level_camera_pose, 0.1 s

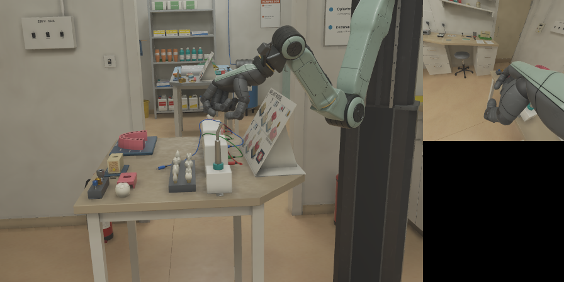R 15 242 1101, -30 90 -32, -82 -7 57, 17, tips 22 31 128, 23 81 130, 8 53 90, -14 49 80. Base. Camera 550, -1 26 96, 100 3 0
R504561525470590468418493557017t500500500i500500500m500500500r500500500 B500500500

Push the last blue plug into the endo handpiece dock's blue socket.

R504560525470590468418493557016i500499500r500499500 B512499438
